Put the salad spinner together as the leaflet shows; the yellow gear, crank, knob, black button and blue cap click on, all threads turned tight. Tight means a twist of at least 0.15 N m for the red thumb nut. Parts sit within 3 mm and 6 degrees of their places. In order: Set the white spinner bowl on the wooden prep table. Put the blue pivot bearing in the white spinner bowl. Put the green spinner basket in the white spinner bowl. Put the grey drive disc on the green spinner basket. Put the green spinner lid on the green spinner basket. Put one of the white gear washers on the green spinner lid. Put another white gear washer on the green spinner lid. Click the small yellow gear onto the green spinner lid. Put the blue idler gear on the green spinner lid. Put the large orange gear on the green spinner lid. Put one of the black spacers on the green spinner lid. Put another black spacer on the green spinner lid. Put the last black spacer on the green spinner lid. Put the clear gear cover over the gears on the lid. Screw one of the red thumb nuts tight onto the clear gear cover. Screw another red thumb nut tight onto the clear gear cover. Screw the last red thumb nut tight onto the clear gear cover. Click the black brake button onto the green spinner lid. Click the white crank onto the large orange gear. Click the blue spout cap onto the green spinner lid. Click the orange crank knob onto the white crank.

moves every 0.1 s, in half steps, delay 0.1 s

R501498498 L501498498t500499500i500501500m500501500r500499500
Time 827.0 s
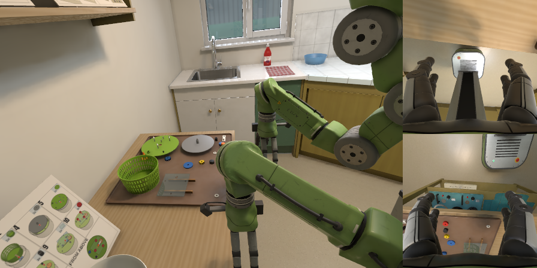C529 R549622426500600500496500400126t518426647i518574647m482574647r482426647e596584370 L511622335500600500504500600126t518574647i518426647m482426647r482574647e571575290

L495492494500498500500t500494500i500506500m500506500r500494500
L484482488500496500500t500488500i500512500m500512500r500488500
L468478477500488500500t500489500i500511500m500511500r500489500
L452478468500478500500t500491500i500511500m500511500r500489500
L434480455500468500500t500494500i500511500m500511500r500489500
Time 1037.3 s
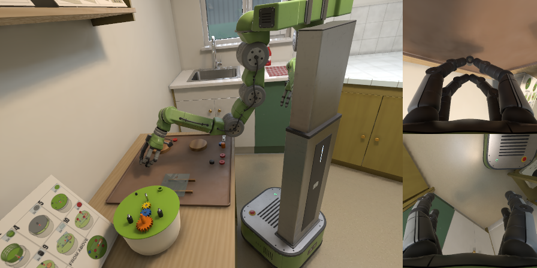C529 R640648605500600500420500441126t518426647i518574647m482574647r482426647e626612534 L416641458444578473543499410010t518512646i518486646m482493647r482505647e523616481

L496490546509554467500t500493497i500510496m500513494r500487494
L498492548507554466500t500492497i500512496m500514494r500486493
L499494546503552465500i500512495m500515493r500485492
L501492547497552466500
L501492550495552466500t500496499i500506498m500516493
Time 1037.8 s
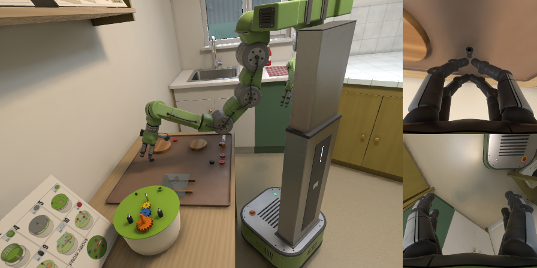C529 R640648604500600500419500441126t518426647i518574647m482574647r482426647e626612534 L415640471463593500497499400000t518507644i518493644m482494647r482505647e510608479

L503494551493552468500i500506498r500486493
L502496541494542474500t500500502i500498503m500502500r500499500
L502496521496522485500t500499502i500499503
L502496504498506496500t500498501i500501502
Lt500497500i500504500r500498499
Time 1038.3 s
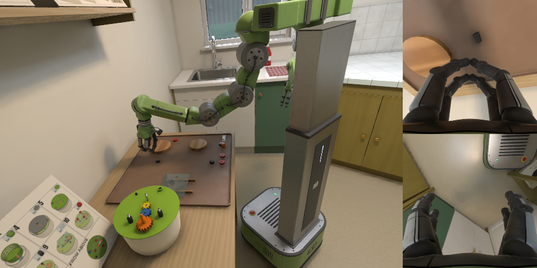C529 R639648605500600500420500441126t518426647i518574647m482574647r482426647e626612534 L415639482488599505461500408000t518507646i518492646m482493648r482506648e497598481

L503496500t500497499i500505498m500508497r500493497
L502496514500502500500t500494497i500508496m500512495r500489495
L503498534500508500500t500496498i500505497m500508496r500492496
L505500558500514500500m500507497
L507498579500518500500
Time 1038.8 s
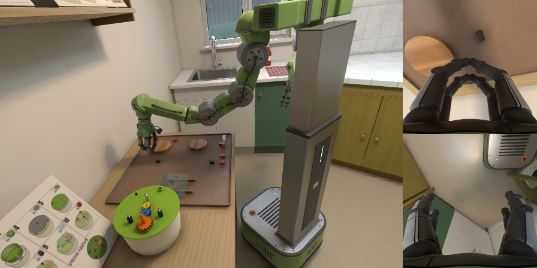C529 R640647604500600500419500441126t518426647i518574647m482574647r482426647e626612534 L415639485488599505458500409000t518506646i518493646m482494647r482506648e497598483

L512498590500518500500m500506497r500493497
L514498594500520500500
L518498592502520501500t500497498r500494497
L521496591502520501500i500504498
L524498586502520501500m500506497
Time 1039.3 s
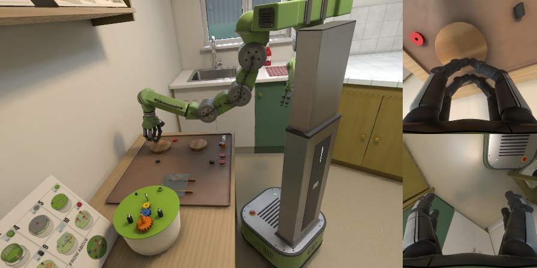C529 R640648605500600500420500441126t518426647i518574647m482574647r482426647e626612534 L418639507489599507444499417000t518506646i518493646m482494647r482506647e497598492

L524498579500518500500t500497499
L522498562501516498500t500498499r500494497
L517498544501512498500m500505497
L510498524
L506498509502502501500r500495498
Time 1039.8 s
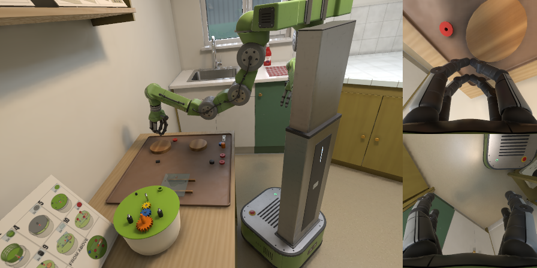C529 R640648605500600500420500441126t518426647i518574647m482574647r482426647e626612534 L423639526491599508432500427000t518506646i518493646m482494647r482506647e499598499

Lm500505498r500495498
hold
hold
Lr500496498
Lm500505498 B498501501
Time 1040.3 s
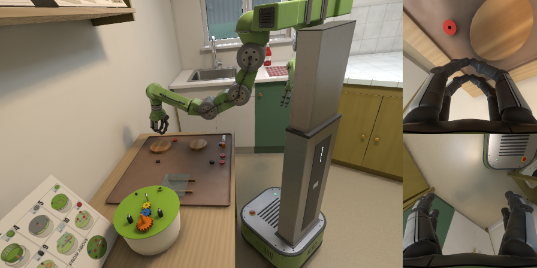C529 R640648604500600500419500441126t518426647i518574647m482574647r482426647e626612534 L423639527491599509431500427000t518506646i518493646m482493646r482506647e499598499

B491505504
B479511510
B466518516
B455523521
B447527525
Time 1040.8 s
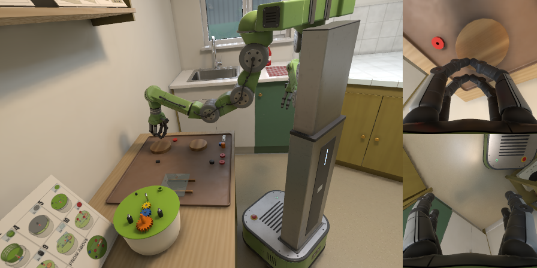C529 R638648596500600499422500438126t518426647i518574647m482574647r482426647e626612526 L424639511490599508434499425000t518506646i518493646m482493646r482506647e501598488

Lm500504498 B444528526
B447527525
B453524522
Lr500496498 B462519518
B473513513
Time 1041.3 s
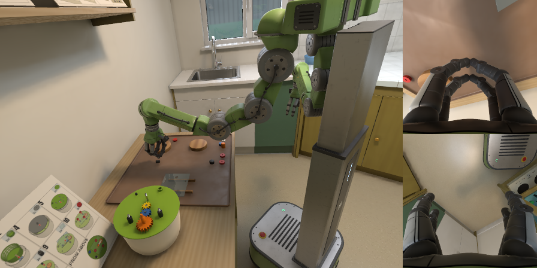C529 R635647567500600501427500431126t518426647i518574647m482574647r482426647e629612499 L429638465490599508440500420000t518506646i518493646m482493646r482506646e507598450

B487506507
hold
hold
hold
hold
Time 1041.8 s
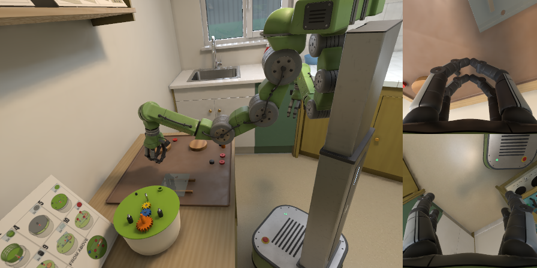C529 R635648564500600500428500430126t518426647i518574647m482574647r482426647e630612492 L431639458489599507442500419000t518506646i518493646m482493646r482506646e510598440

Lr500497498
hold
hold
Li500503499
hold
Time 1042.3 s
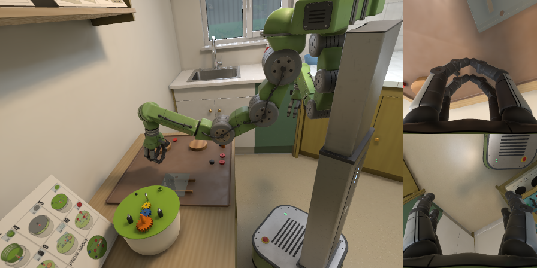C529 R635647563500600500428500430126t518426647i518574647m482574647r482426647e630612492 L431639457489599508442500419000t518506646i518493646m482494646r482507646e510598440

hold
L501498506505494506500t500499499i500503499m500502499r500497499
L498498513509484514500t500504500i500497500m500495500r500504500
L496500522512474524500t500512501i500489501m500487501r500513501
L493500530517464534500t500514501i500486501m500483501r500517501
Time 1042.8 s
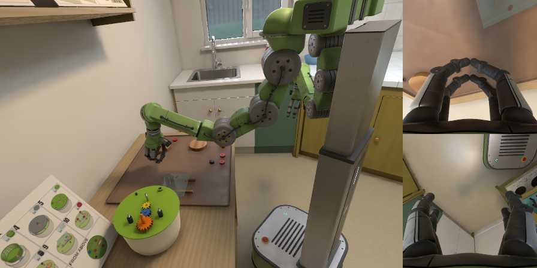C529 R634648563500600500428500430126t518426647i518574647m482574647r482426647e630612492 L429639459482598510448500415001t518509646i518492646m482491646r482508646e512600440

L493506537520454544500m500488500r500513500
L493506544519448553500t500504500m500494500r500506500
L494506543515450555500i500498500m500499500r500501500
L495508538511454550500r500499500
L495510531507464542500m500501500
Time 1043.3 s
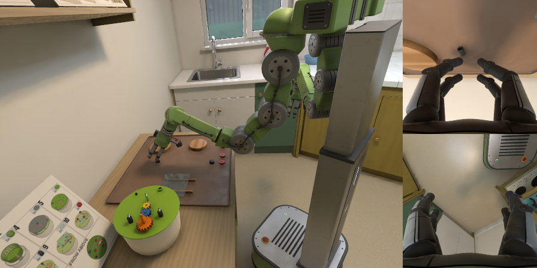C529 R635648564500600500428500430126t518426647i518574647m482574647r482426647e630612492 L426640469441580507487499401025t518521647i518479647m482478647r482523647e530613441

L495510524503472534500r500499500
L498510516500484520500m500501500r500499500
L499510509500494510500i500501500m500501500r500499500
L499506504
Lt500499500m500501500r500499500
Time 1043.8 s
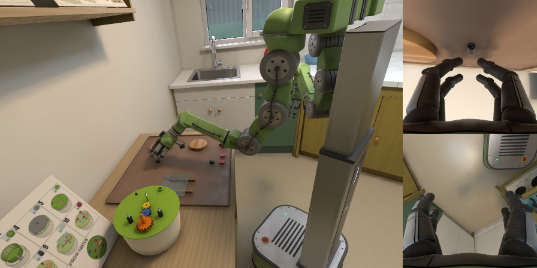C529 R635648564500600500428500430126t518426647i518574647m482574647r482426647e630612492 L424642474426567496505500400025t518521647i518480647m482479647r482521646e538617442

L501498498500500500500
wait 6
L501500498
hold
hold
L501498498
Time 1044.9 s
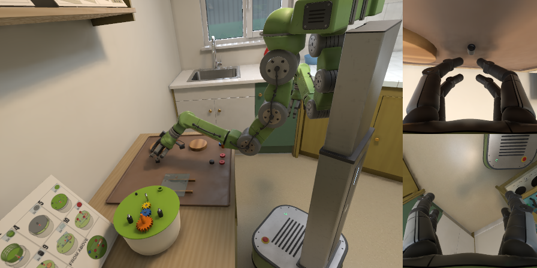C529 R635648564500600500428500430126t518426647i518574647m482574647r482426647e630612492 L424643474426567496505500400024t518520647i518480647m482480646r482520646e538617442

hold
L502502497
L501506496500498500500
L501510496
L500510497
L501512498
L501510498
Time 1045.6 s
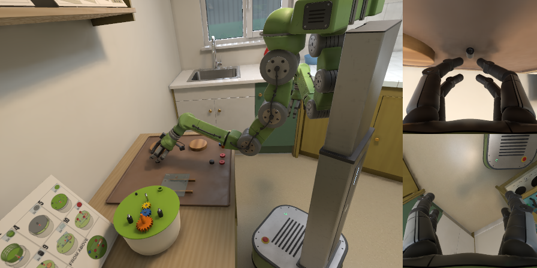C529 R635648564500600500428500430126t518426647i518574647m482574647r482426647e630612492 L424645473426567496506500400024t518520647i518480647m482480646r482520646e538617442

L503510500
L501510498
L501508498
L501506498
L503506500
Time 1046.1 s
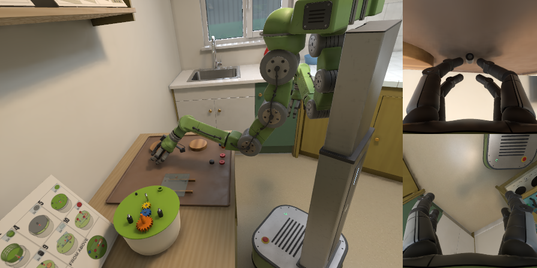C529 R635648564500600500428500430126t518426647i518574647m482574647r482426647e630612492 L424648473426567496506500400024t518520647i518480647m482480646r482520646e539618442

L503506500
L501504498
L501504498
L501506498
hold
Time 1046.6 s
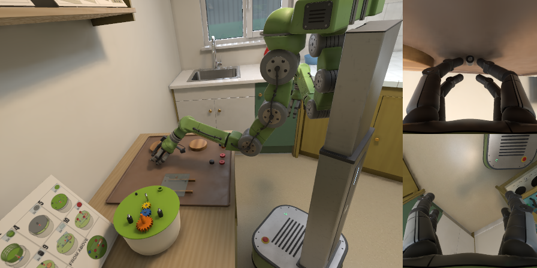C529 R635648564500600500428500430126t518426647i518574647m482574647r482426647e630612492 L424649473426567496506500400023t518520647i518481647m482480646r482520646e539618442

L501500498500500500500i500499500
hold
hold
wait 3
L504498498499500504500
L504498498499500509500
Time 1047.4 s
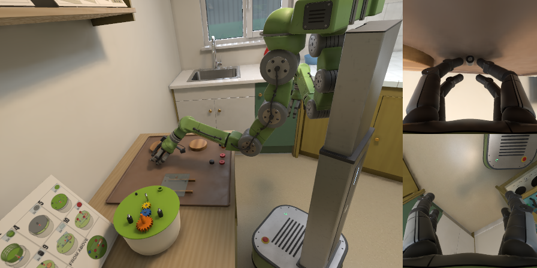C529 R635648564500600500428500430126t518426647i518574647m482574647r482426647e630612492 L424649473425566496506500400023t518520647i518480646m482480646r482520646e539618442

L504498498499500512500
L503500500499500514500
L504500501499500514500
L504500501499500512500
L503500500500500507500
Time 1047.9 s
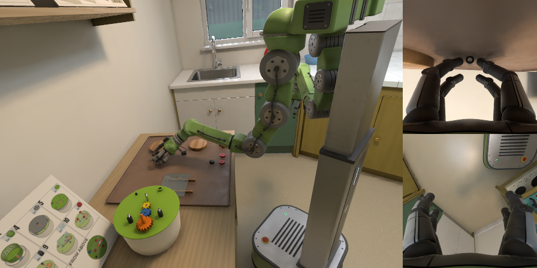C529 R635648564500600500428500430126t518426647i518574647m482574647r482426647e630612492 L425649473419558495506500400024t518520647i518480646m482480646r482520646e543619440

L501500498
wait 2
L501500498t500494500i500504500m500505500r500495500
hold
Lt500494500i500505500m500505500r500495500
Lt500494500i500505500m500505500r500495500
